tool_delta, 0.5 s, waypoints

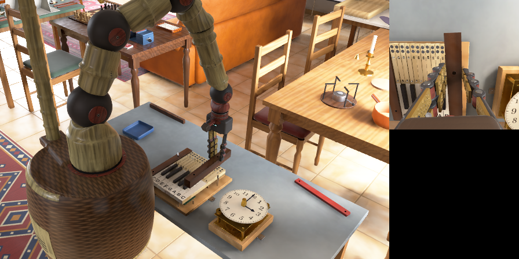R 108 949 1287, 0 100 1, 77 1 -64, 29. Base. Camera 1095, 1 54 84, 100 -2 0

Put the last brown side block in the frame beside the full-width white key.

R474529519499499505471 B500500500
